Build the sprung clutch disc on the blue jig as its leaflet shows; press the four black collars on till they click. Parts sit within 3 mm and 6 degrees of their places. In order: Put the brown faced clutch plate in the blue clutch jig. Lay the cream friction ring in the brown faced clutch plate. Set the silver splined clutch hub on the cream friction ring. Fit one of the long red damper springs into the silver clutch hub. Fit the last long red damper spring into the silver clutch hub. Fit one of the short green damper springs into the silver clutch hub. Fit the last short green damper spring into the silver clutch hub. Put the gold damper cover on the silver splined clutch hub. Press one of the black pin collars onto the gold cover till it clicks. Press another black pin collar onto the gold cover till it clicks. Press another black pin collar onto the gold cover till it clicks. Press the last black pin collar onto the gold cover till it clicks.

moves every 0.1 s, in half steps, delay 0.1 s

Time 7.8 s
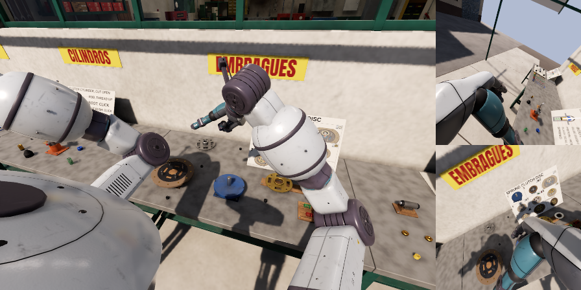C535 R490585396430564530566544561085t521486652i522629653m509554593e579624331 L329557381483561578594485532100t521514652i526371653m506416642e437600381

Lm502517466
Lm501505488
Lm501502493
hold
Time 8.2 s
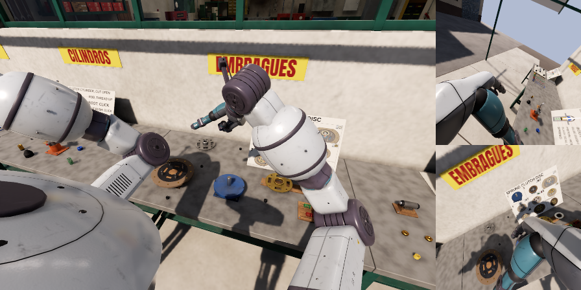C535 R490585396430564530566544561085t521486652i522629653m509554593e579624331 L329557381483561578594485532086t521514652i522371653m508445598e437600381

hold
L498498501
L496496502501502502500
L494492506501502506500e486508503
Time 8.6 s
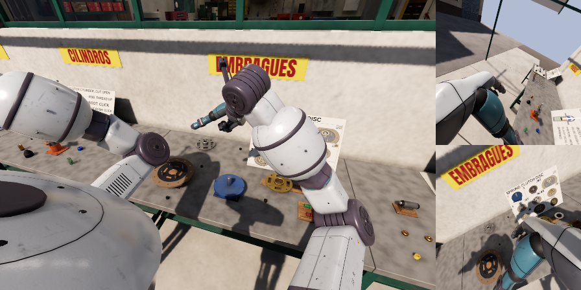C535 R490585396430564530566544561085t521486652i522629653m509554593e579624331 L329557381483561578594485531086t521514652i522371653m509445593e437600381

L490488507502502508500e480516506
L488486511503502510500e473516505
L486482512503504510500e470514507
L485480515502506512500e468518508
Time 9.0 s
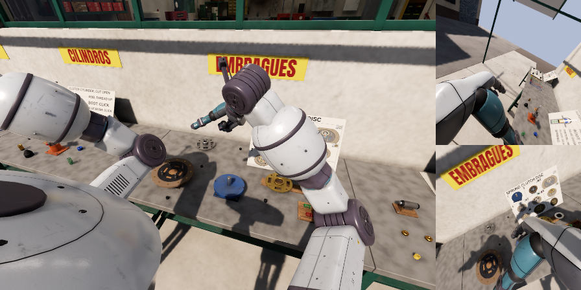C535 R490585396429564530566544561085t521486652i522629653m509554593e579624331 L327554382481559579595490530086t521514652i522371653m509445593e433602382

L483474516501506515500e464518508
L483472518503508519500e459524508
L481468519504508520500e452526508
L482468521502510521500e447530508
